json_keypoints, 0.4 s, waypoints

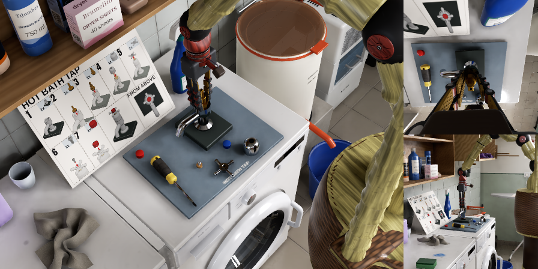R 614 169 153, -2 0 -100, 24 -97 0, 32. Camera -269 647 1296, 54 -28 -79, -52 -85 -5
{"arm": {"points": [616.3, 169.4, 273.4, 608.2, 194.2, 153.5, 620.4, 144.1, 153.4]}}

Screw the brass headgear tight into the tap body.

{"arm": {"points": [617.2, 168.9, 295.9, 606.1, 207.4, 176.0, 623.9, 129.7, 175.9]}}
